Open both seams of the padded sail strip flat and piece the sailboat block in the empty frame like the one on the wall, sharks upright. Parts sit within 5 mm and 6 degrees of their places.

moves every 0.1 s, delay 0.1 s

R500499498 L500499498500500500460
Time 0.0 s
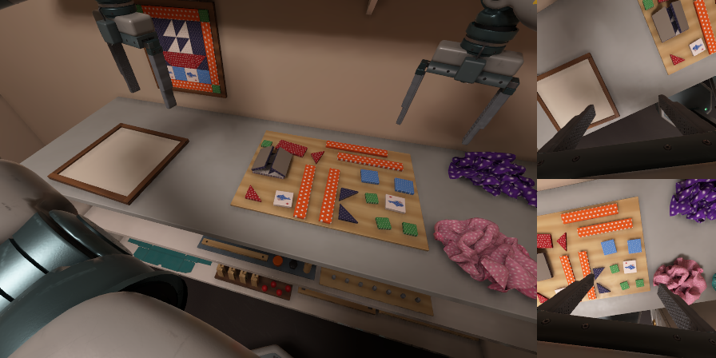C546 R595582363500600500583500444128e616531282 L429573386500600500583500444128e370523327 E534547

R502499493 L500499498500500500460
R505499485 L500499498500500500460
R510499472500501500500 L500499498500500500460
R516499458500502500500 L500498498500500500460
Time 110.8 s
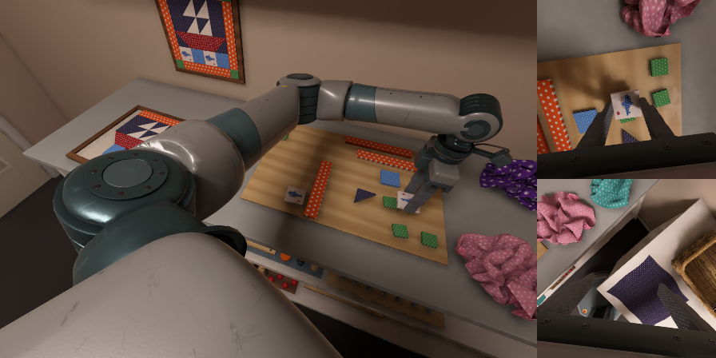C550 R635581219500600500532500405128e634539138 L593634342500600500468500405055e514576374 E552550

L420496521499470501500
L420498521499469501500
L419499520500469501500
L420499520500469501500
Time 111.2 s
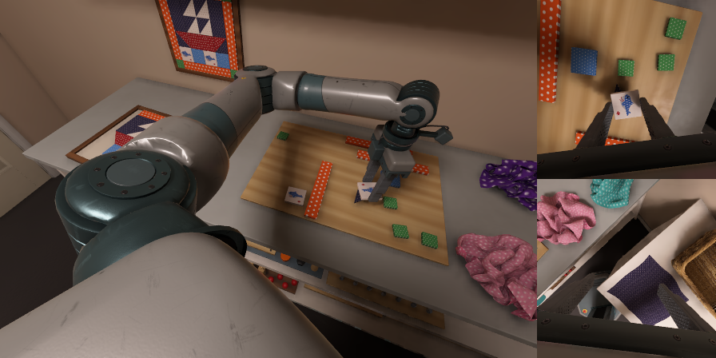C550 R635581218500600500532500405128e635539137 L567632349501600500502500400055e489576382 E552550

L419500520500469501500
L420500520499469501500
L420500519499469501500
L421499519499469501500
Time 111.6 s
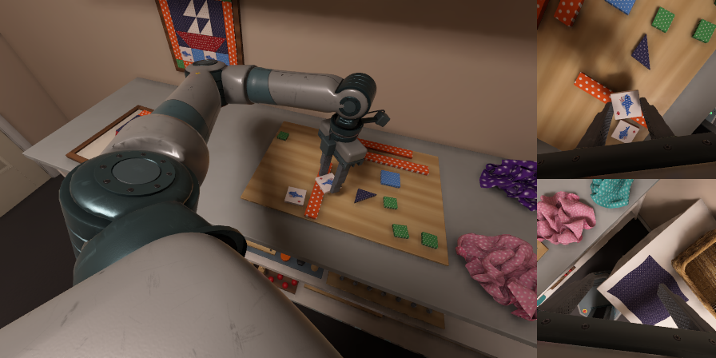C550 R635581218500600500532500405128e635539137 L539632356500600500539500408055e460574385 E552550

L421499518500469501500
L423499518500469500500
L424499517500469500500
L425499517500470500500
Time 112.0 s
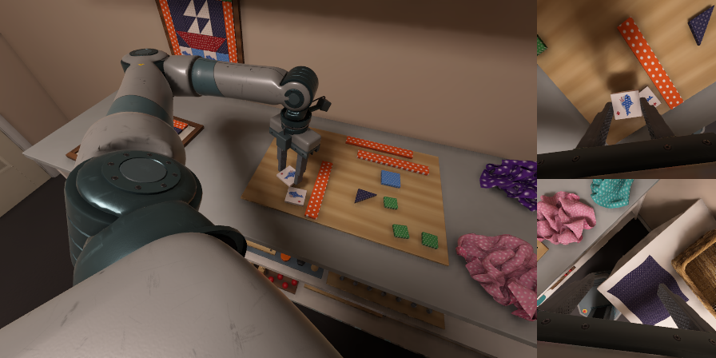C550 R635581219500600500532500405128e635539137 L509632364500600500573500432055e422562377 E552550

L425498517500470501500
L424498517500470501500
L422499517500469501500e439455450
L421499517500469500500e446457446
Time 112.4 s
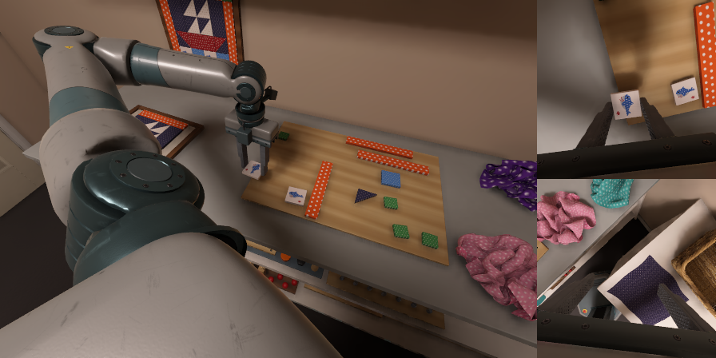C550 R635581219500600500532500405128e635539137 L483632370500600500593500462055e398545362 E552550

L421499516500469500500e451461444
L421499516500470500500
L420498517501470501500
L420498517501470501500
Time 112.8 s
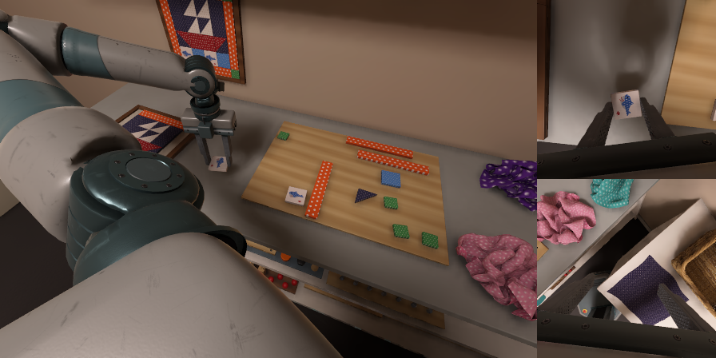C550 R635581219500600500532500405128e636539138 L456632376500600499600500499055e382532342 E552550

L420498516501469501500e477477454
L421499516500469500500e480484458
L421499516500469500500e483490463
L420499516500470501500e487492469
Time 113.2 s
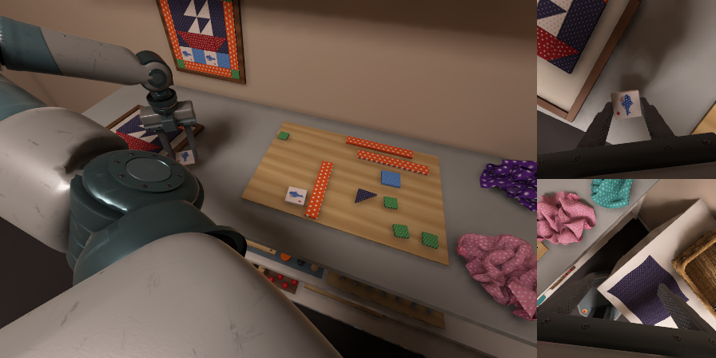C550 R635581219500600500532500405128e636539138 L429632382500600499593500535055e375525327 E552550

L420499515501470501500e489495473
L422499514501470501500e492497479
L425499514501469501500e493500484
L432501512500469501500
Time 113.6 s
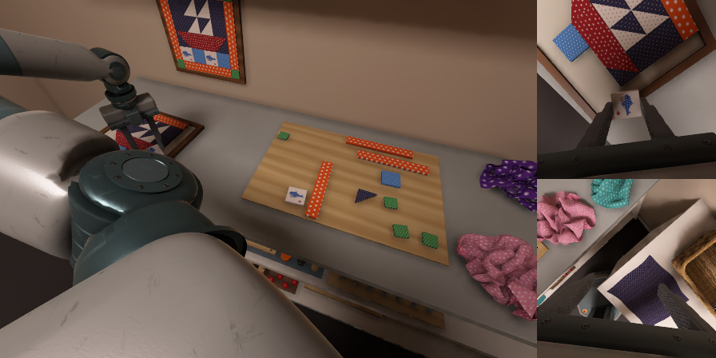C550 R635581219500600500532500405128e636539138 L405632387500600500578500563055e372524320 E552550

L443504510500471501500
L459507507500476501500
L473509505501482501500
L486508502
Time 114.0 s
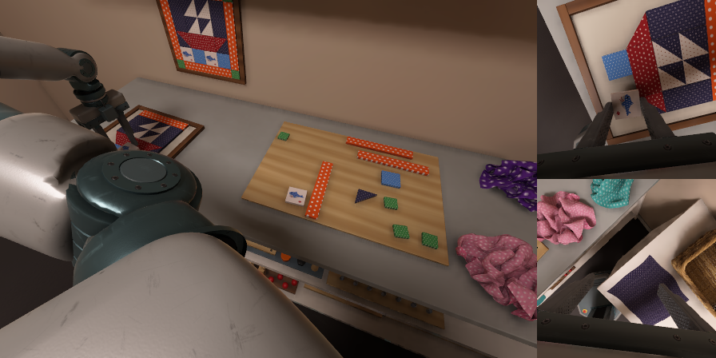C550 R636581219500600500532500405128e636539138 L384633391500600499551500586055e371526318 E552550

L494507500
L499504499500499500500
L500502499
hold
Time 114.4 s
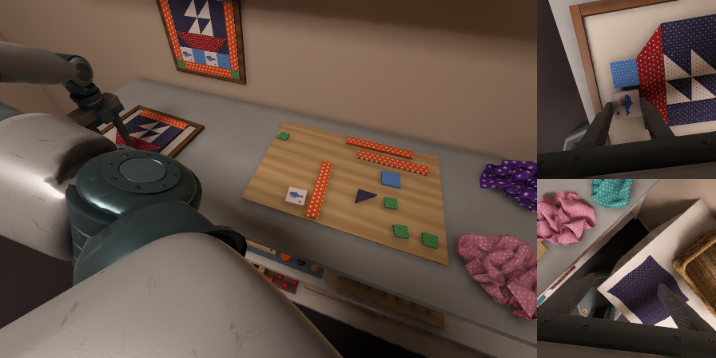C550 R636581219500600500532500405128e636539138 L381636392500600500543500590055e371527319 E552550

hold
hold
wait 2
L501499498
hold
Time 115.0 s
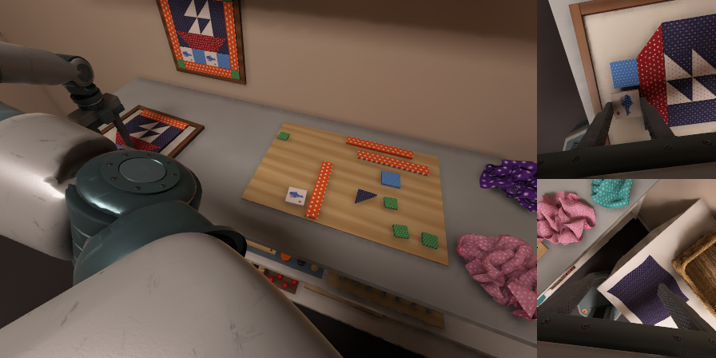C550 R635581219500600500532500405128e636539138 L381637392500600500543500590055e371527319 E552550

hold
hold
L499503499
L498507500
L498510502
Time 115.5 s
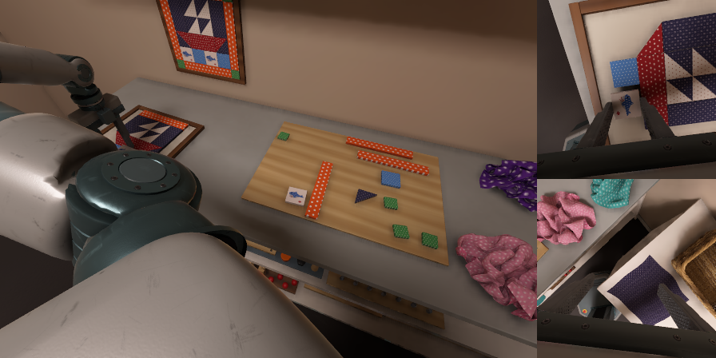C550 R635581219500600500532500405128e636539138 L381637392500600500543500590055e371527319 E552550

L498509503
L498507503
L498505503
L499504502
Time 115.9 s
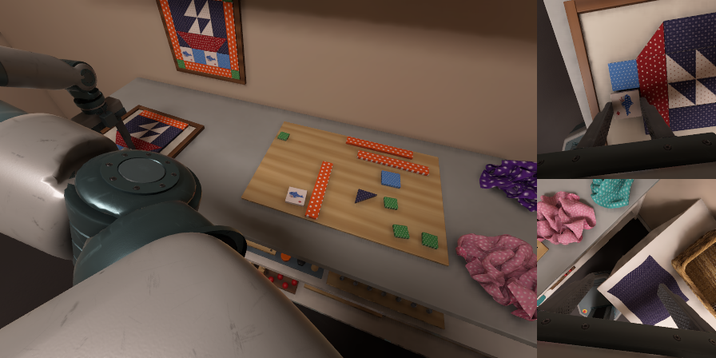C550 R636581219500600500532500405128e636539138 L380640393500600499543501590055e371529321 E552550

L499503502
hold
L500501500500500500510
L500500499500500500509
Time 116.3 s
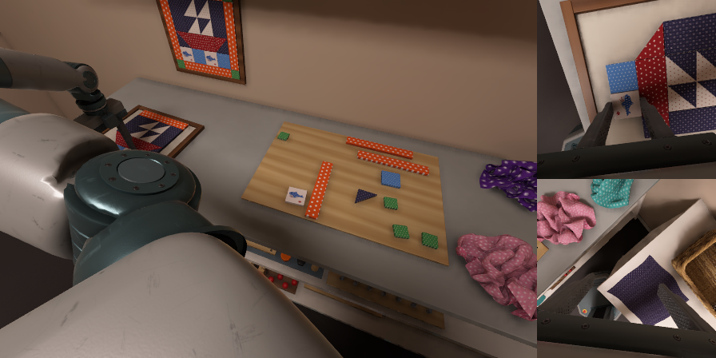C550 R635581219500600500532500405128e636539138 L380642394500600500543500590055e371530322 E552550

hold
hold
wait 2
L501490499
L506482498
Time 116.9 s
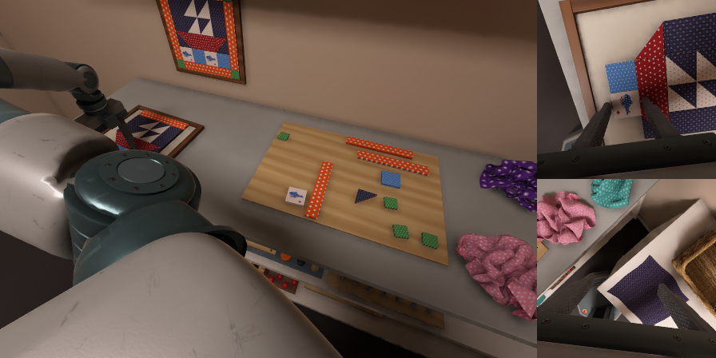C550 R635581219500600500532500405128e636539138 L380642394500600499543501590064e371530322 E552550

L521476496501503500500
L539476494500506500500
L558480492500509500500e505488503
L570485491500512500505e507492510
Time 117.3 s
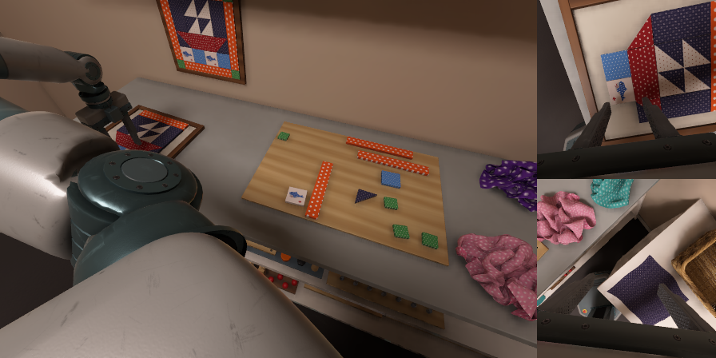C550 R636581219500600500532500405128e636539138 L391634393499600500548500588064e372525321 E552550

L577491490500514500500e509497517
L579495490500515499500e511500523
L580499489500515499500e513505529
L580500489500515499500e515510533
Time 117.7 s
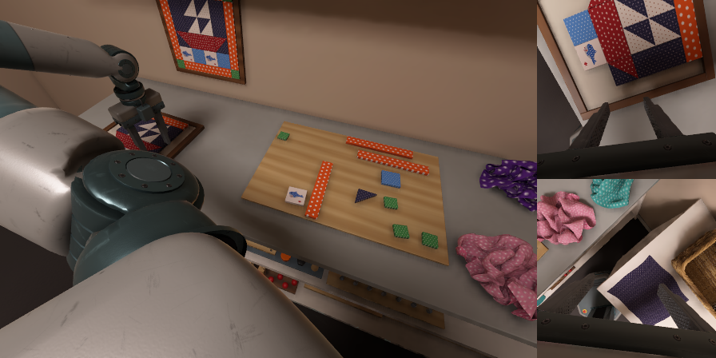C550 R635581219500600500532500405128e636539138 L418632389499600500562501578069e376524328 E552550

L581500489500515499500e518515538
L580499490500515499500e522519542
L580499490499515499500e524525545
L579499489499515499500e529532548
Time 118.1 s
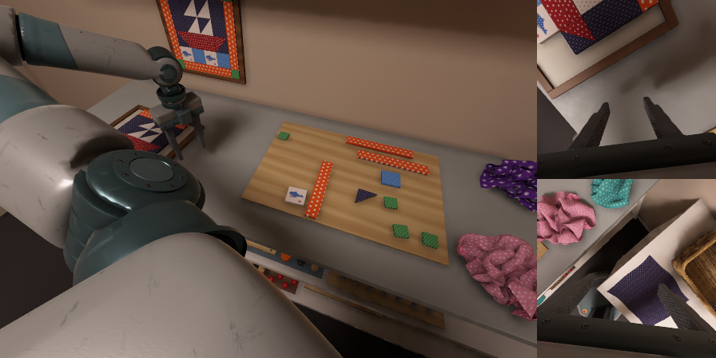C550 R635581219500600500532500405128e636539138 L446631386499600500576501566069e383530342 E552550

L580500489500515499500
L580500489500515499500
L580499490500515500500
L579499490500515500500
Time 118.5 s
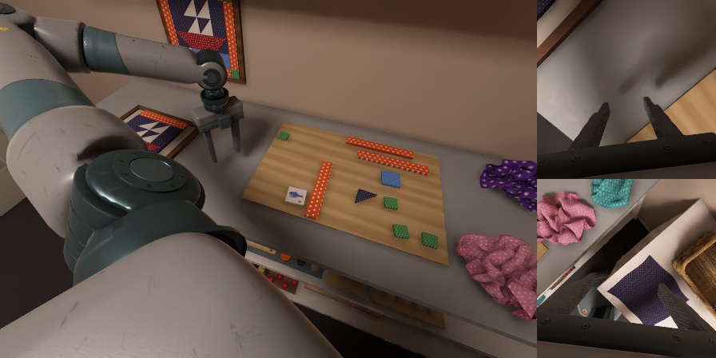C550 R635581219500600500532500405128e636539138 L471632383499600500585501553069e391539355 E552550

L580499490500515499500
L580499489500514499500
L580499489500514499500
L580499490500515500500
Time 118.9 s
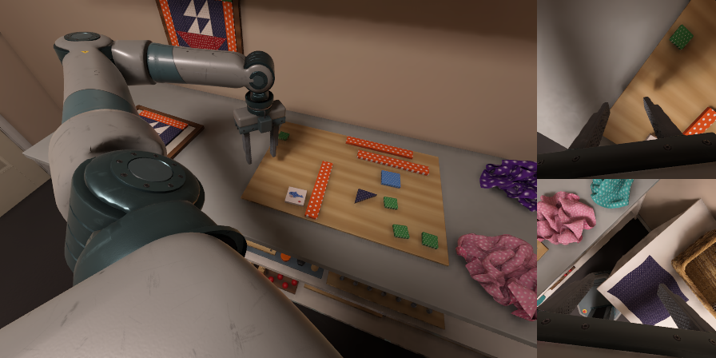C550 R635581219500600500532500405128e635539137 L502632379499600499594501535069e417560375 E552550

L580500490501515500500e581536529
L580500490501515499500
L579499489501515499500
L579499489500515499500
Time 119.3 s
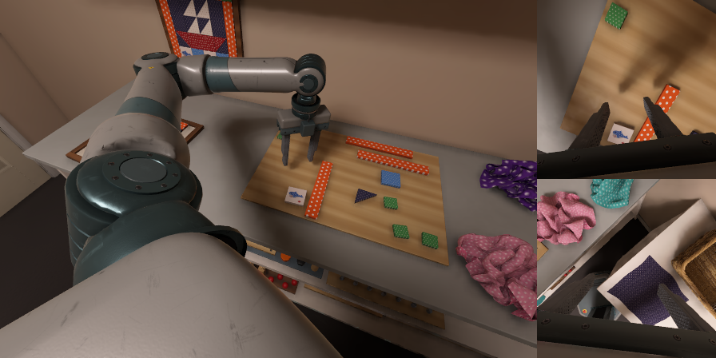C550 R635581219500600500532500405128e635539137 L530632376499600500598501517069e445571384 E552550

L579499489500515500500
L580499490500515500500
L580499490501515499500
L579499490501515499500
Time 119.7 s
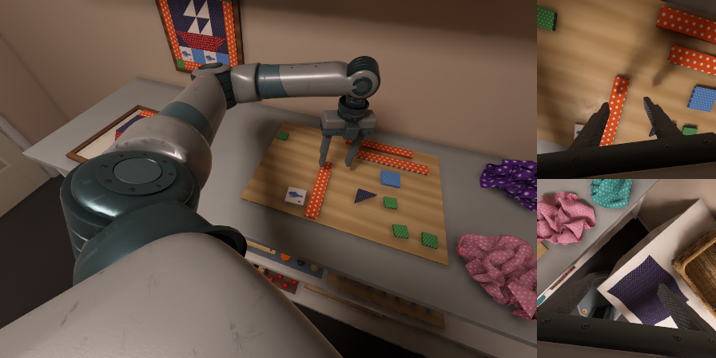C550 R635581219500600500532500405128e635539137 L554632373499600499600501501069e468576385 E552550

L577499490501515499500e578500487
L575500491501515499500e574498483
L567500492500514499500e565495482
L556502493500514499500
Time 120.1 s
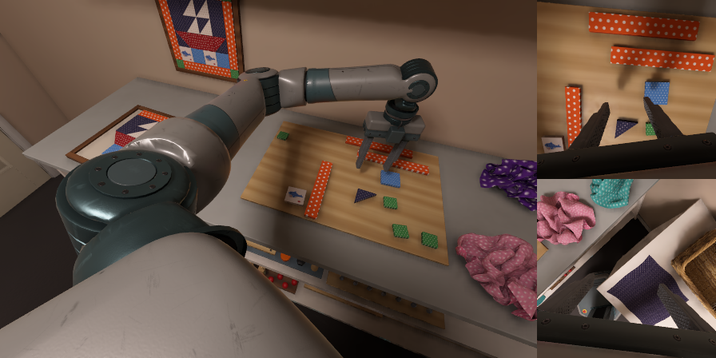C550 R635581218500600500532500405128e635539137 L581632369499600500599501483069e495577381 E552550

L540504495500512499500
L526506498501509498500
L513507499
L505506500
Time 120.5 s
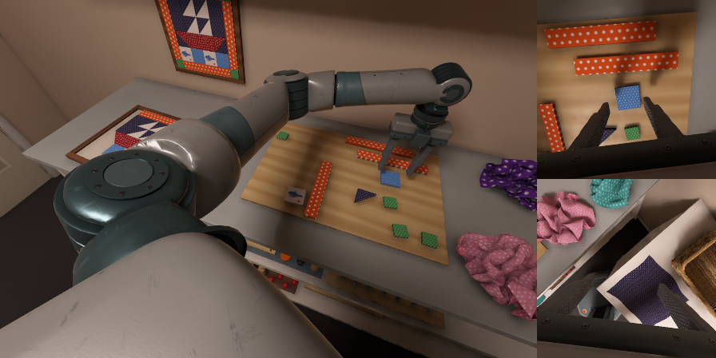C550 R635581218500600500532500405128e635539137 L595634368499600500595501470069e511576375 E552550

L500504500
L499503501500500500500
hold
hold
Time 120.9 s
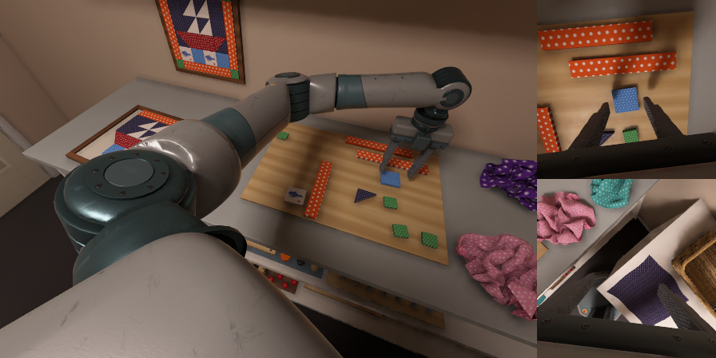C550 R635581218500600500532500405128e635539137 L596635368500600500595500469069e511577375 E552550

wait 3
L498499500
L497499501
hold
hold
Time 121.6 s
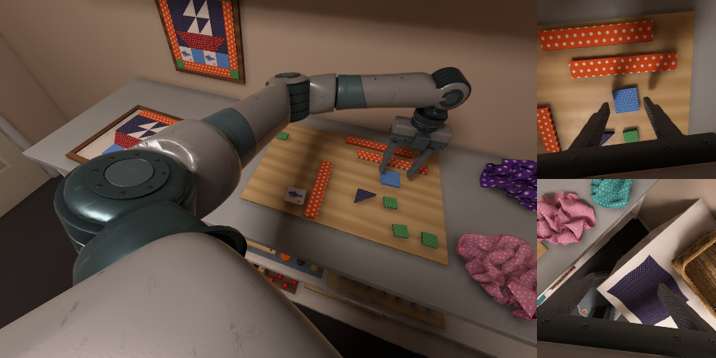C550 R635581218500600500532500405128e635539137 L595635368499600500595500469069e511577375 E552550

hold
hold
L499506500
L499512500
L499516500
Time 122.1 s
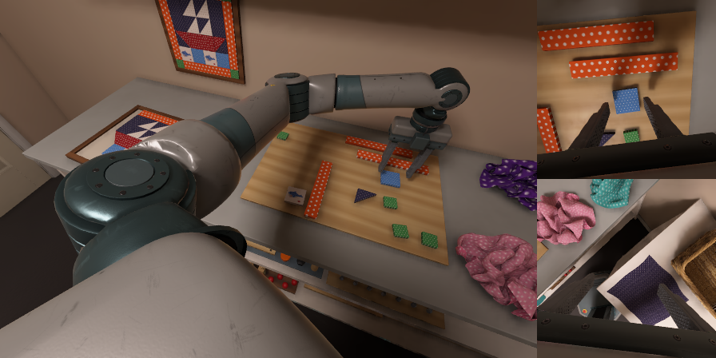C550 R635581218500600500532500405128e635539137 L595637368499600500595501470069e511578375 E552550

L499514500
L499511499
L498508499
hold
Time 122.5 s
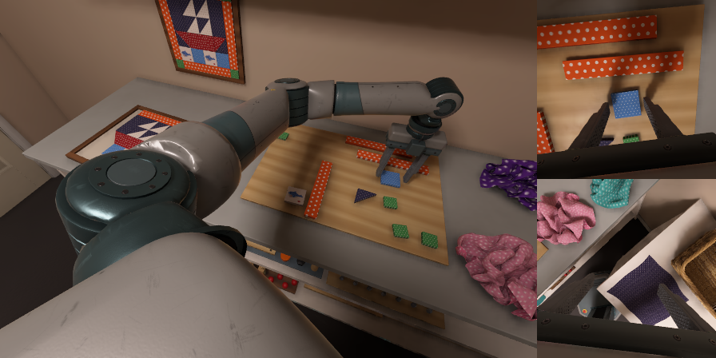C550 R635581218500600500532500405128e635539137 L595641368499600500595500469069e511580374 E552550

hold
L499500501
L499500500500500500481
L499500500
hold
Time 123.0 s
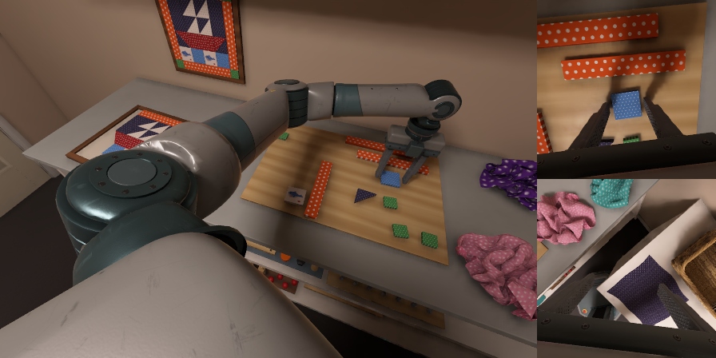C550 R635581218500600500532500405128e635539137 L595642368499600500595500470061e511580374 E552550

hold
hold
L499499500500500500492
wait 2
L498491500
L494482500
L479475502
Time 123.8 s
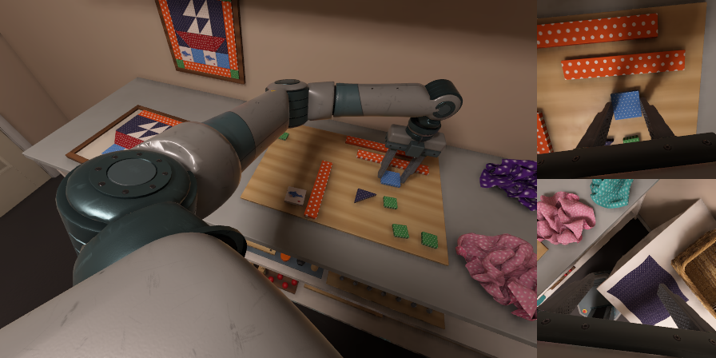C550 R635581218500600500532500405128e635539137 L595640368499600500595501469055e510579374 E552550

L461474503
L441479505e447492521
L427484506499501500500
L420491507499502500500
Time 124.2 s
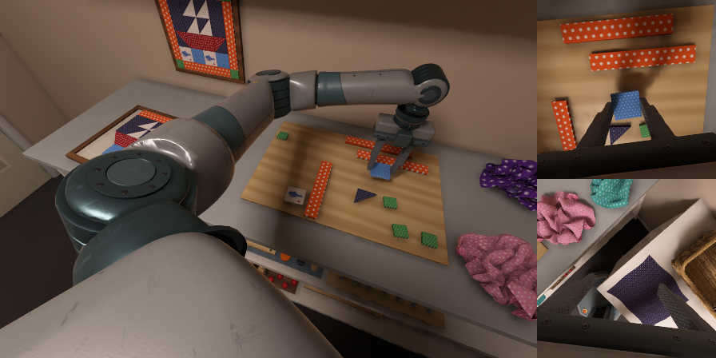C550 R635581218500600500532500405128e635539137 L578633369500600501595500469055e494577381 E552550

L417496506
L417499506499502501500
L417500506
L418499507
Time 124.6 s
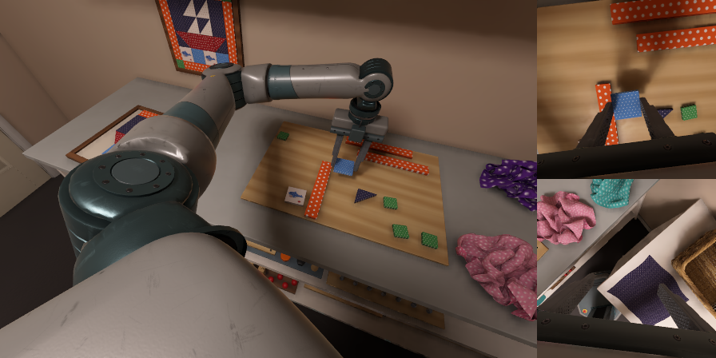C550 R635581218500600500532500405128e635539137 L554632371501600500594500467055e474576385 E552550

L417499506499501501500
L417500506500502501500
L418499506
L418499506500502501500
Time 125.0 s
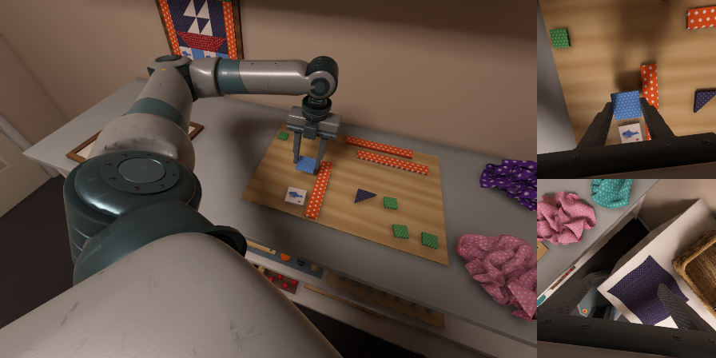C550 R635581219500600500532500405128e635539137 L526632374500600500594500466055e445571384 E552550

L418499506
L418499506499502500500
L419499506
L419498506500502500500
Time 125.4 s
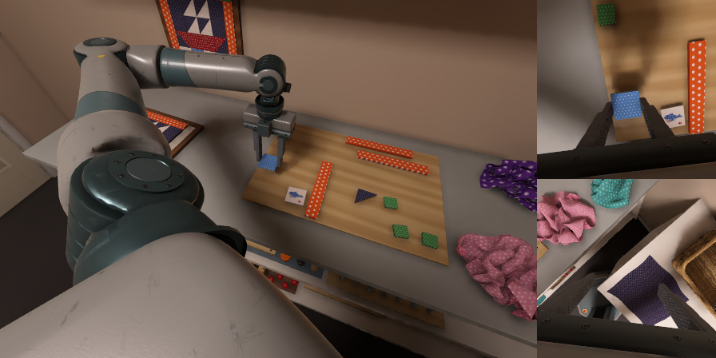C550 R635581219500600500532500405128e635539137 L494632377500600500593500463055e410555371 E552550

L419498506e441454452
L419498506500501501500e446456449
L419499506500501501500e451459446
L419499506e460461447
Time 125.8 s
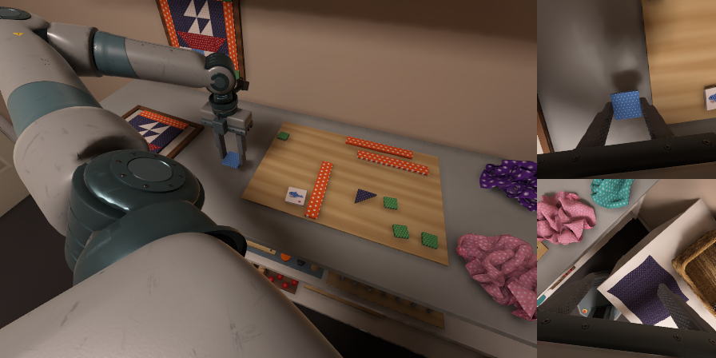C550 R635581219500600500532500405128e636539138 L466632379500600500592500462055e390539353 E552550

L419499506500502500500e466464447
L419498506e470469448
L418498506500502500500e475474451
L418499506e479481455
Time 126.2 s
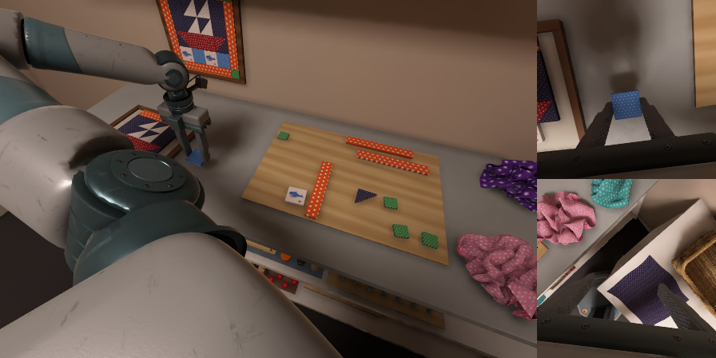C550 R635581219500600500532500405128e636539138 L442632382500600499592499460055e381529339 E552550

L419499506e482485458
L420499506501502501500e485491463
L423499505e487495467
L431501504500502501500
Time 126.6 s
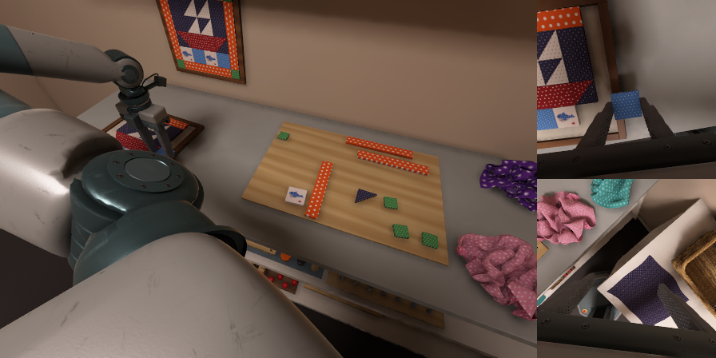C550 R635581219500600500532500405128e636539138 L411632384501600500591499458055e372523321 E552550

L442504504
L458508503500501501500
L473510502
L486509500
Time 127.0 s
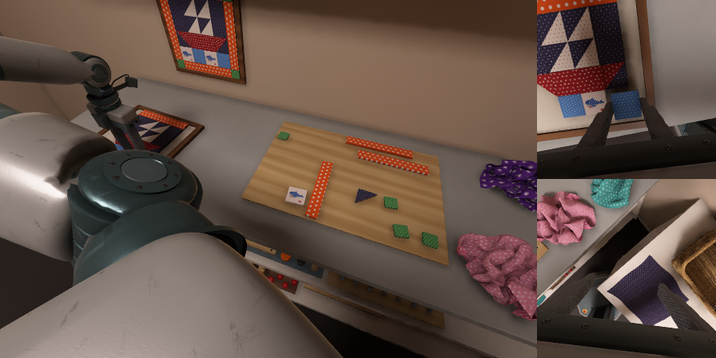C550 R636581219500600500532500405128e636539138 L394634386500600500590500457055e371524316 E552550

L494506499
L498503499
L500502499
hold
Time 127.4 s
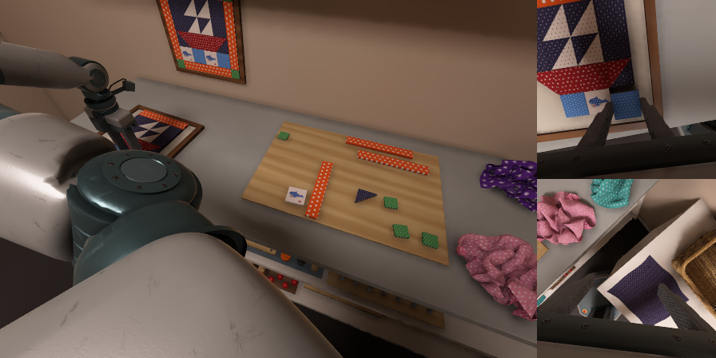C550 R635581219500600500532500405128e636539138 L393636386500600500590500457055e370525317 E552550

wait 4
L500499499
L501499498
hold
hold
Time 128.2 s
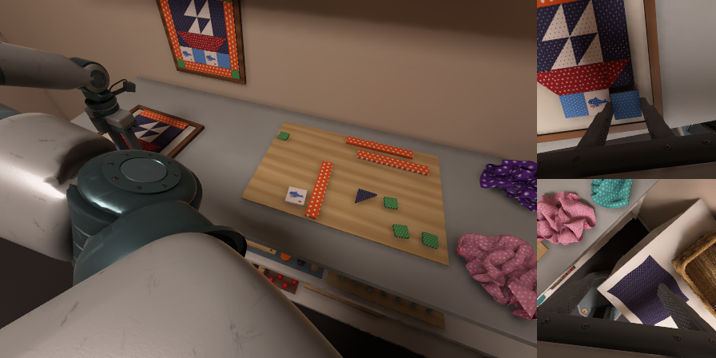C550 R635581219500600500532500405128e636539138 L393636386500600500590500457055e370525317 E552550

hold
L499503501
L499507502500501500500
L499510503
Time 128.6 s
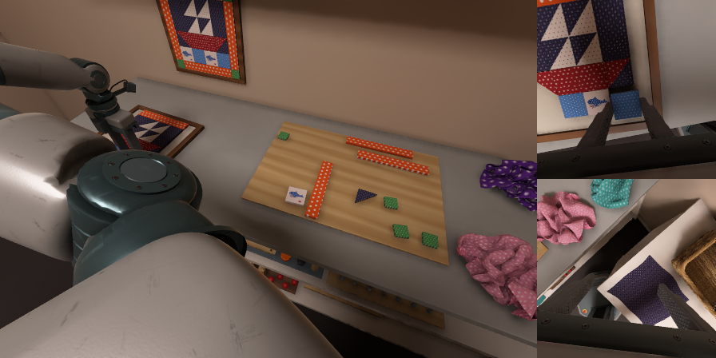C550 R635581219500600500532500405128e636539138 L393638386500600500590500457055e371525318 E552550

L499509503
L499507503
L498505503
L498504503
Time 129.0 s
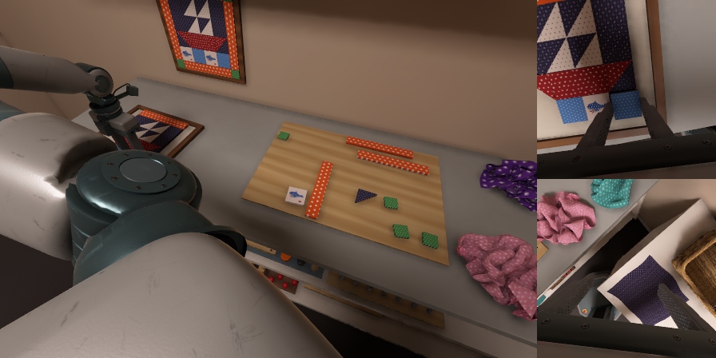C550 R635581219500600500532500405128e636539138 L393640387500600499590500456055e371527319 E552550

L498502502
L499501501
L499500500501500500510
L500500499501500500509
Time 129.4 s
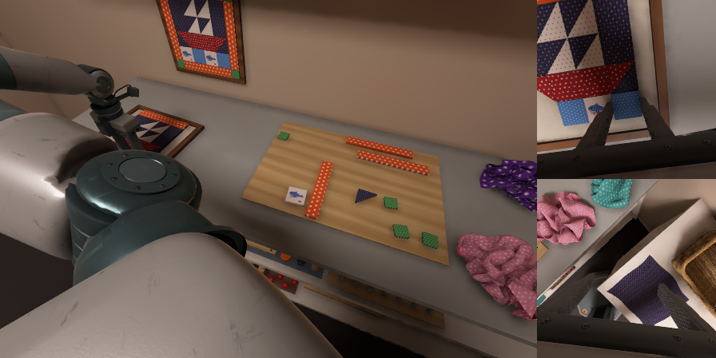C550 R635581219500600500532500405128e636539138 L392641388500600500590500456059e371528320 E552550

hold
L500499499
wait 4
L502491499
L507482498
